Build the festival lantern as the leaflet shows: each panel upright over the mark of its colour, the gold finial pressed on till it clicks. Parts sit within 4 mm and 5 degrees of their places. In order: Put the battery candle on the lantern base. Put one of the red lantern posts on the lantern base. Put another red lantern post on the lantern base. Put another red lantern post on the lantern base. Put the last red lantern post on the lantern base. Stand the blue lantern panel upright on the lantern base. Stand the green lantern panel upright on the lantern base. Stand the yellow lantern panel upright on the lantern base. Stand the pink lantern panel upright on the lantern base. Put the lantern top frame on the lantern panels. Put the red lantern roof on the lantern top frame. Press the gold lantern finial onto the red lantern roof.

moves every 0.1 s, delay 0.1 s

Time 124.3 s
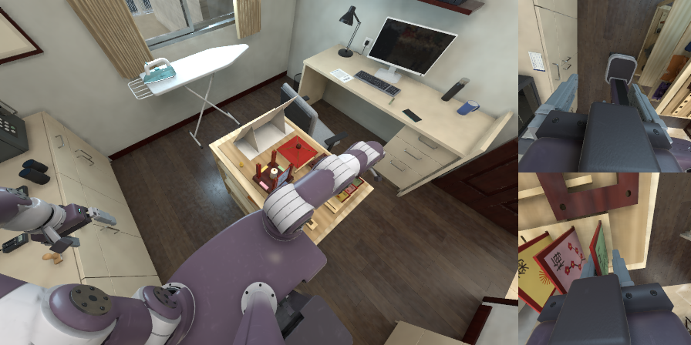C560 R631715363503600502576496565008e583617330 L374641276500600499579500561094e417539245 E462560

hold
R499498499
R499489500
R500477500
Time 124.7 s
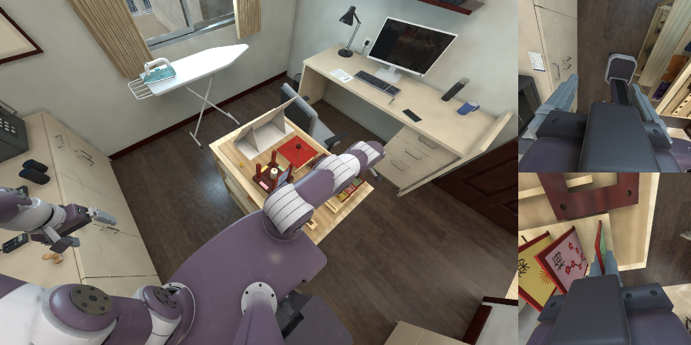C560 R631713363503600502576496564007e583615330 L374641276500600499579500561094e417539245 E462560

R499464500
R497457500
R490451501500499501500
R481452502500499502500
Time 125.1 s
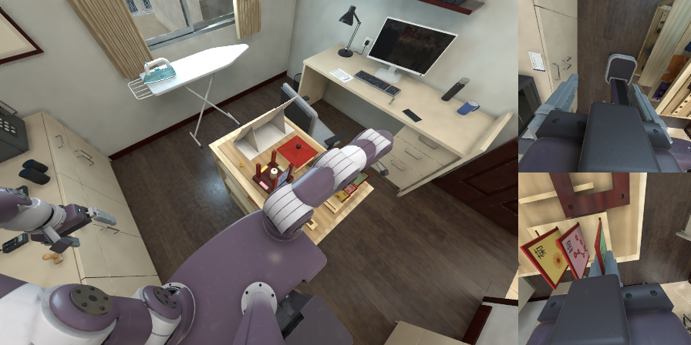C560 R629696364503600503576495565007e581598330 L374641276500600499579500561094e417539245 E462560

R472456504500499502500
R464461506500499502500
R458468507500499502500
R453474508
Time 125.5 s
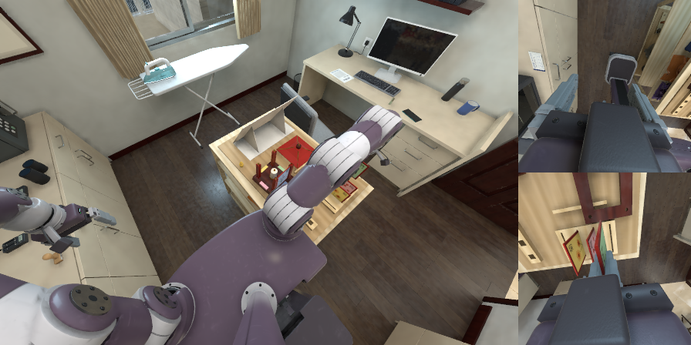C560 R615680367502600504575496566007e573579330 L374641276500600499579500561094e417539245 E462560

R451478508500499502500
R449481509
R449483509500499502500
R449484508500498502500
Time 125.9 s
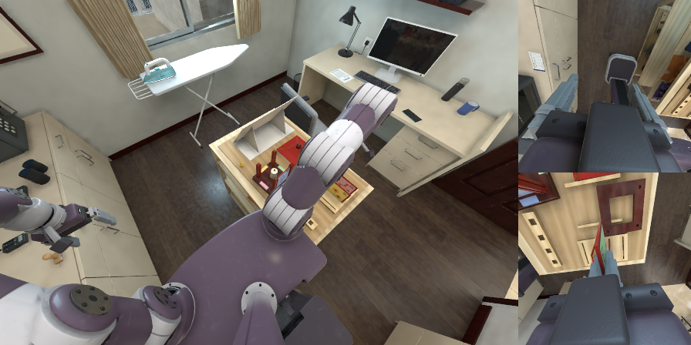C560 R595672371501600504574496567007e561567332 L374641276500600499579500561094e417539245 E462560

R449484508
R450484508500499502500
R450483509
R449484509500499502500
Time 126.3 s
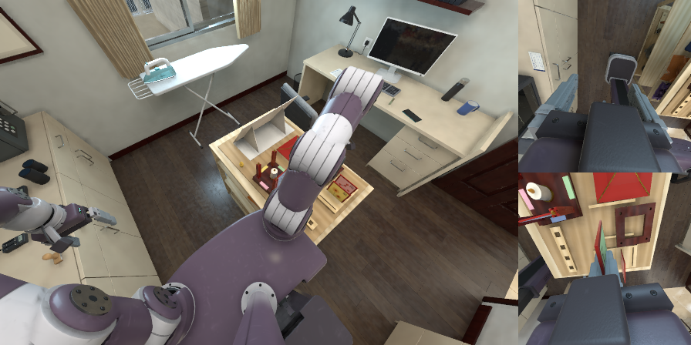C560 R573666376500600505573497568007e548558332 L374641276500600499579500561094e417539245 E462560

R449484508500499502500
R449485508500499502500
R448488509500499502500
R449492509501499502500
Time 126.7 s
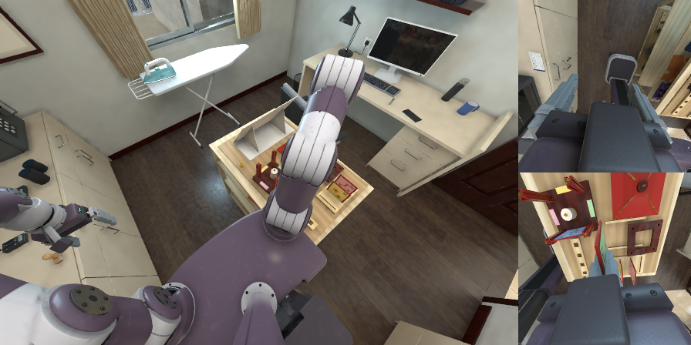C560 R552660380498600505572498569007e536553332 L374641276500600499579500561094e417539245 E462560

R454501508501499502500
R462509507
R476515504500499502500
R489516501
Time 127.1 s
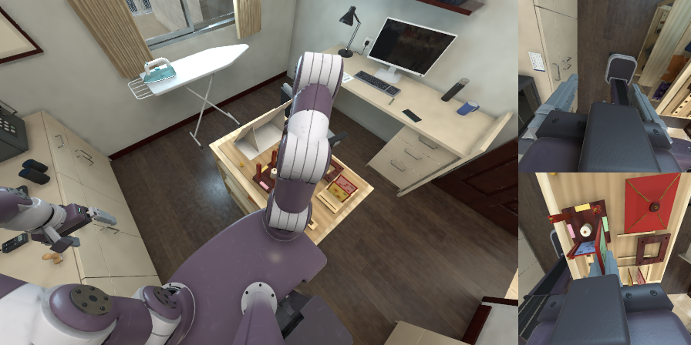C560 R536663383496600505571499570007e529554335 L374641276500600499579500561094e418539245 E462560

R497512499
R500507498
R500503498
R500502499
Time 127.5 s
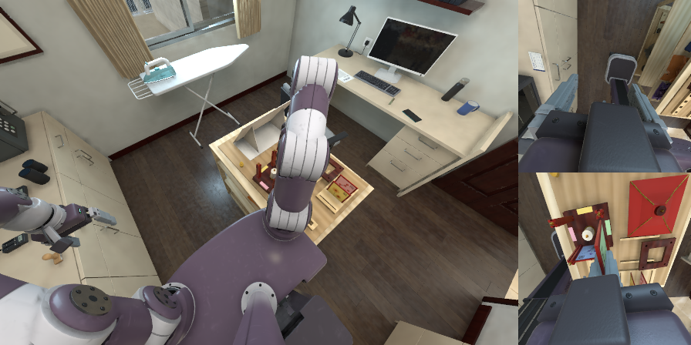C560 R535667383495600505571500570007e529557337 L374641276500600499579500561094e417539245 E462560

hold
R500500499
hold
R500499498
hold
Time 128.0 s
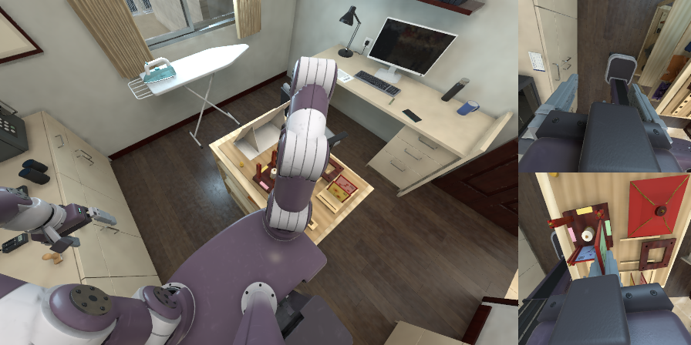C560 R535668384496600505571500570007e529557337 L374641276500600499579500561094e417539245 E462560

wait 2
R499501499
R498503499
R498504499
R498504499
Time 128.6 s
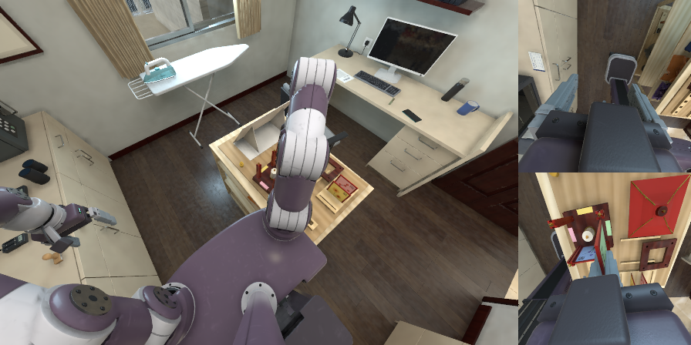C560 R534669384496600505571500570007e529558338 L374641276500600499579500561094e417539245 E462560

R499504499
R500504499
R501504499500501500500
R501503498
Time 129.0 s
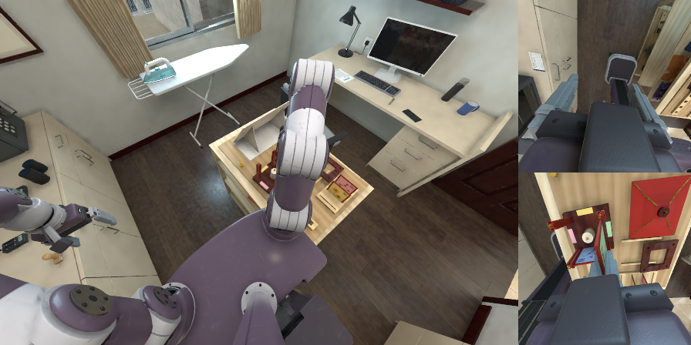C560 R534671384496600505571500570007e529559339 L374641276500600499579500561094e417539245 E462560

R501502498
R500502498
R500503499
R499503500
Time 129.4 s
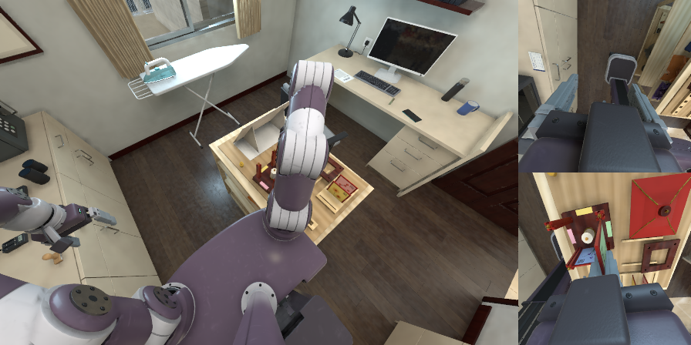C560 R534673384496600505572500570007e529560340 L374641276500600499579500561094e417539245 E462560

R499502500
hold
hold
hold
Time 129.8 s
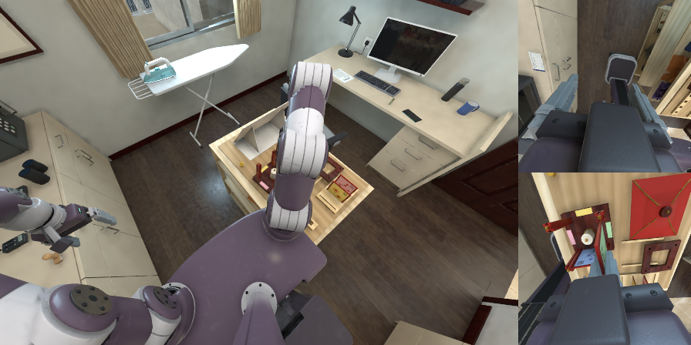C560 R534674384496600505572500570007e529561340 L374641276500600499579500561094e417539245 E462560

hold
hold
R500499498
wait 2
R500505499500500499500
R500514500499500498500
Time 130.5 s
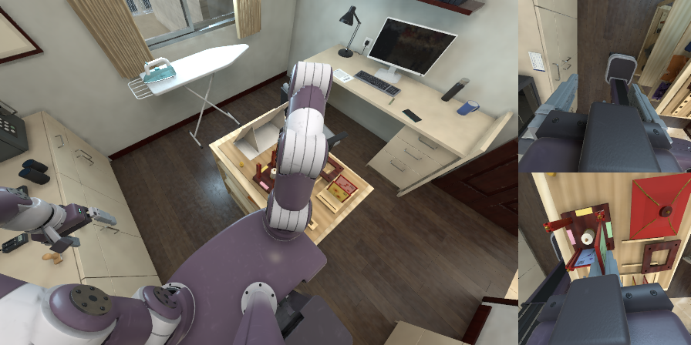C560 R534675384496600505572499570007e529561341 L374641276500600499579500561094e417539245 E462560

R499524501498500498500
R498531501497500498500
R499538500498500498500
R499542500499500498500
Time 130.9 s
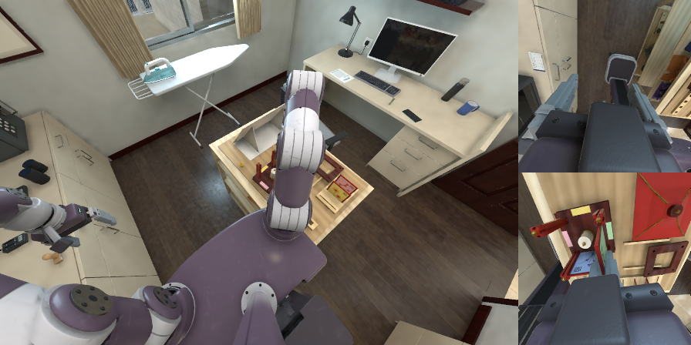C560 R533689385499600501572500570007e528572348 L374641276500600499579500561094e417539245 E462560

R500541499
R500535498
R500526498
R500517498
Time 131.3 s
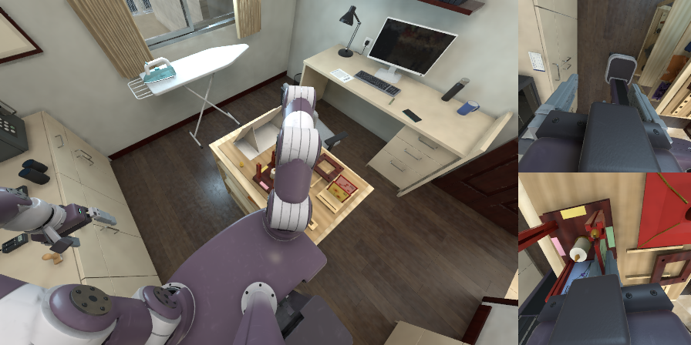C560 R533704385500600500572500570007e528585353 L374641276500600499579500561094e417539245 E462560

R500509498
R500502499500500500523
hold
hold
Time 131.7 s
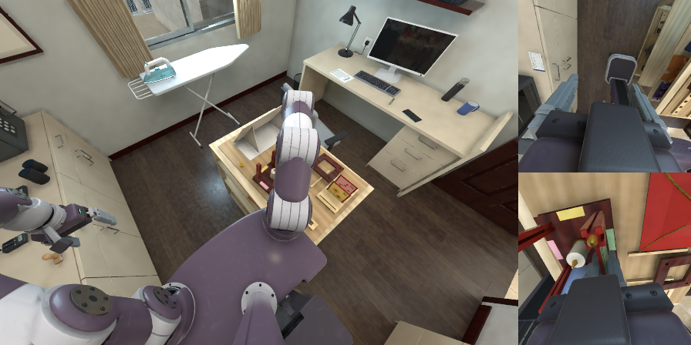C560 R533707385500600500572500570030e529587354 L374641276500600499579500561094e418539245 E462560

hold
R500497499
R500486499
R501473498
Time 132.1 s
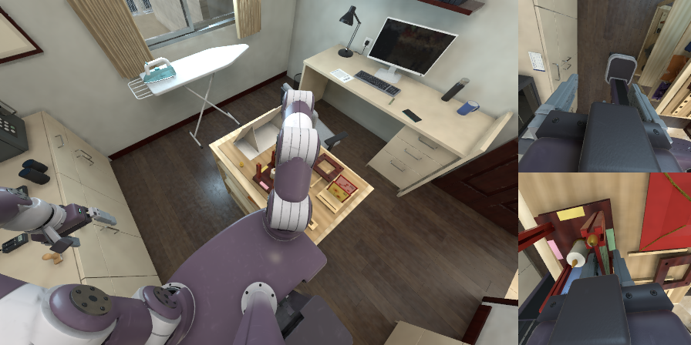C560 R533705385500600500572500570030e528585353 L374641276500600499579500561094e417539245 E462560

R503459497
R507452495
R522459487500501500500
R538473479
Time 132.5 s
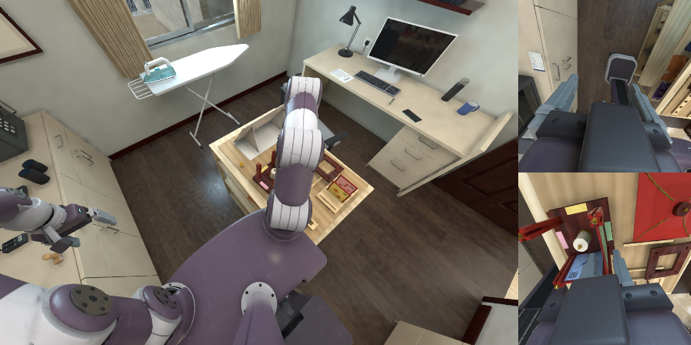C560 R538687383500600501572499569030e531570346 L374641276500600499579500561094e418539245 E462560

R547488474499501500500
R549498473499501500500
R550504473
R550506473499501499500
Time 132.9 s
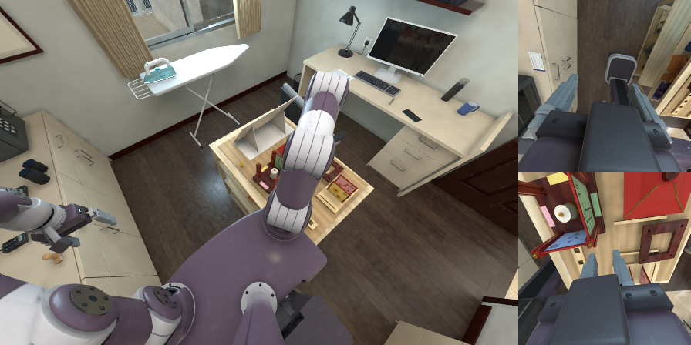C560 R558685372499600501573500568030e544567340 L374641276500600499579500561094e417539245 E462560

R549507472499502499500
R549507472
R550507472500501499500
R551507472500502499500
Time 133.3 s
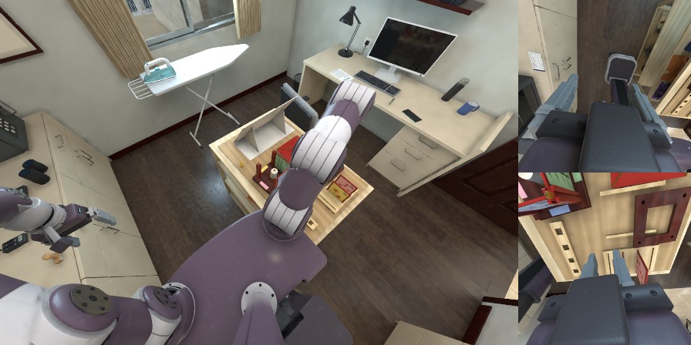C560 R579688361500600500574500567030e558570334 L374641276500600499579500561094e417539245 E462560

R551508472
R549508473
R547510474500501499500
R542510477
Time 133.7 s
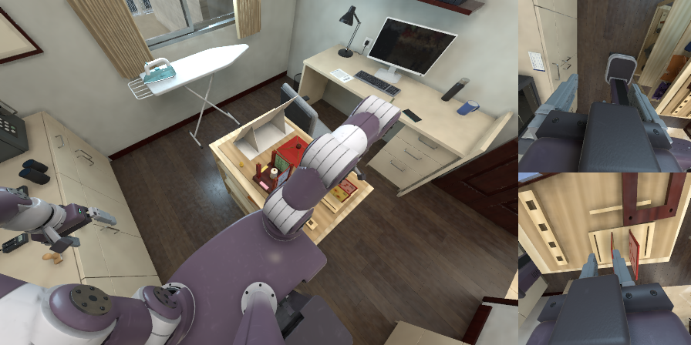C560 R600692349499600500576500565030e571576326 L374641276500600499579500561094e417539245 E462560

R530511483499501499500
R519511489
R508508494
R502503497
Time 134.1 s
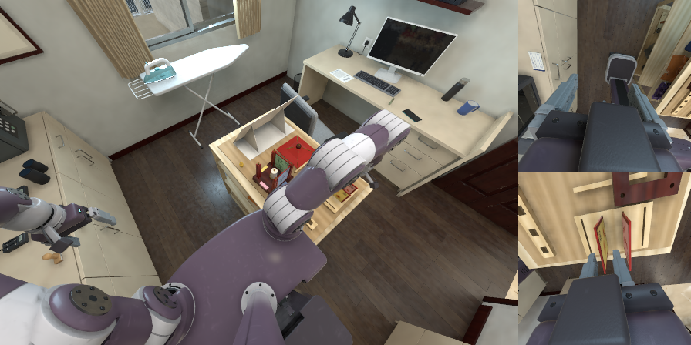C560 R609697344500600500576501565030e576582323 L374641276500600499579500561094e417539245 E462560

hold
R499500499
hold
hold
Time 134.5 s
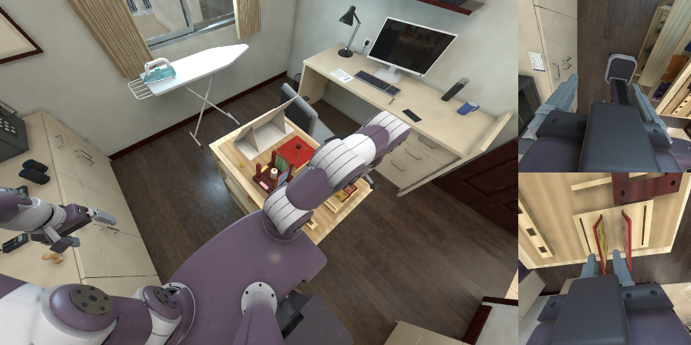C560 R609697344500600499576500565030e577582323 L374641276500600499579500561094e417539245 E462560

hold
hold
R499499500
hold
hold
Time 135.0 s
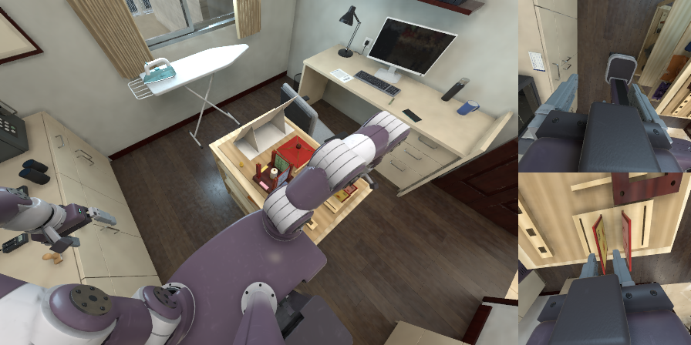C560 R609697344500600499576500565030e577582323 L374641276500600499579500561094e417539245 E462560

R499499499
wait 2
R499511498500501500500
R499524497
R499532497
R500533498
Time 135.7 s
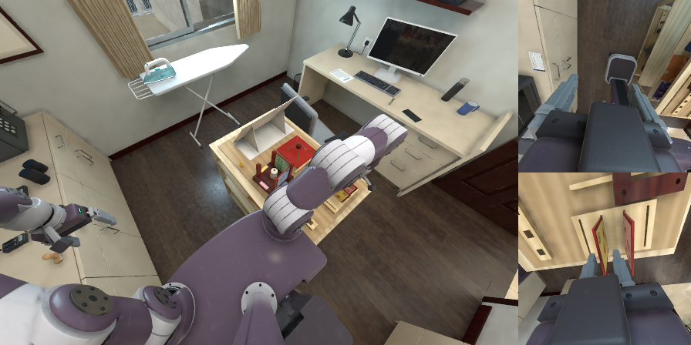C560 R609704344500600499577501564030e579590325 L374641276500600499579500561094e417539245 E462560

R499525499
R499516499
R499507499
hold
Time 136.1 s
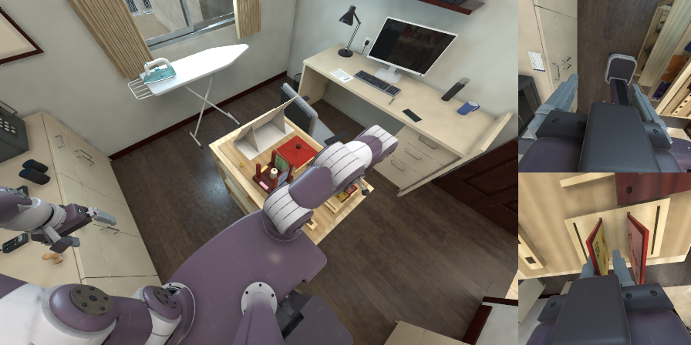C560 R609715344500600499577501564030e580597325 L374641276500600499579500561094e417539245 E462560

hold
R499499499501500500470
hold
hold
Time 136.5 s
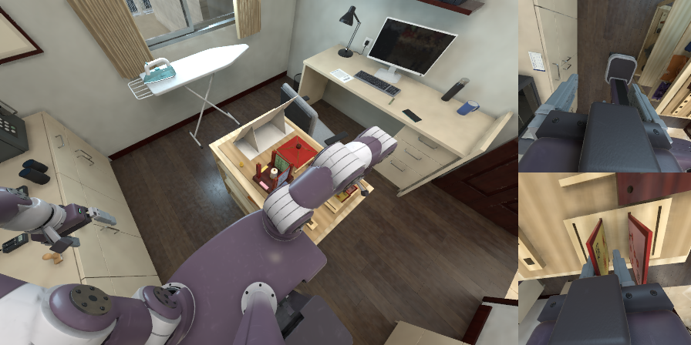C560 R609715344500600500577500564011e580597325 L374641276500600499579500561094e417539245 E462560

hold
R499497499
R499488499
R499475499499501500500
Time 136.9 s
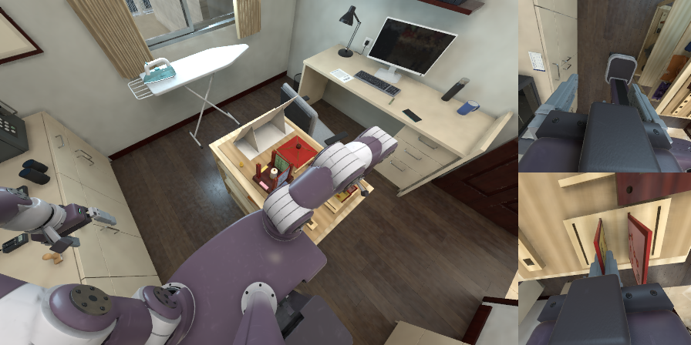C560 R609714344500600500577500564007e580595325 L374641276500600499579500561094e417539245 E462560

R495462501500507500500
R488455504500513501500
R478454507500516501500
R469457511500518501500
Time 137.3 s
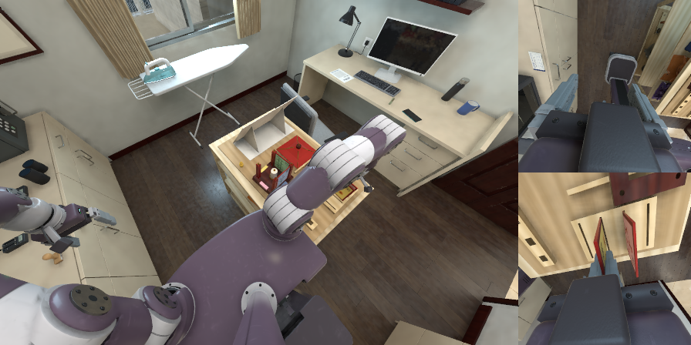C560 R605698345500600500585499553007e574579324 L374641276500600499579500561094e417539245 E462560

R462463514501518501500
R457468517501518501500
R454474517501518502500
R452477517500518502500
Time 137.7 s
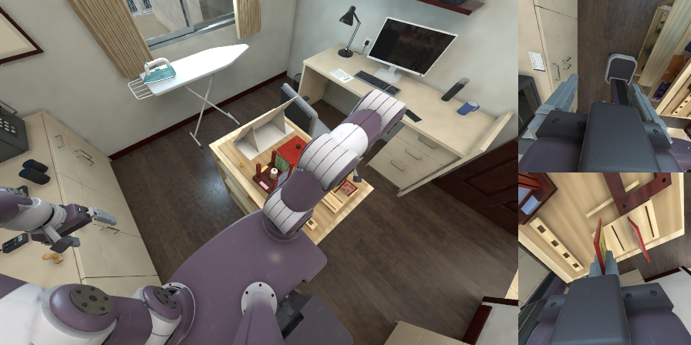C560 R589683352501600502596499529007e560565326 L374641276500600499579500561094e417539245 E462560

R452478518500518501500
R452479518501518501500
R451479518502518501500
R451479518501518501500
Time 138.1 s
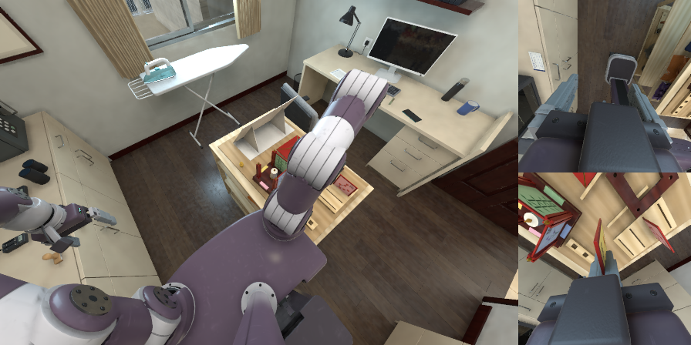C560 R569674360501600503600499503007e546556328 L374641276500600499579500561094e417539245 E462560

R451479518501518501500
R452479518501518501500
R452479518501518501500
R451479519501518501500
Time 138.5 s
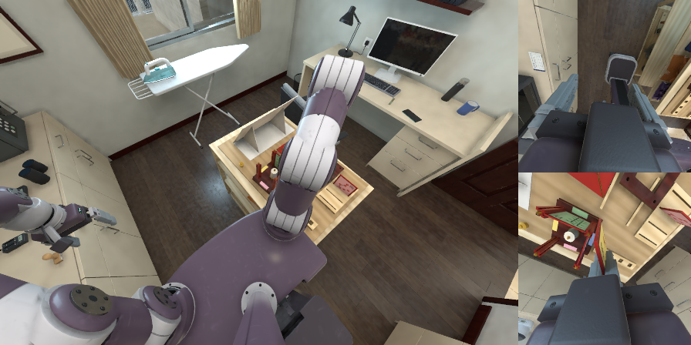C560 R548665368502600504597499476007e532550328 L374641276500600499579500561094e417539245 E462560

R451480519501518501500
R451482519501518501500
R451487519502518501500
R452495518502518500500
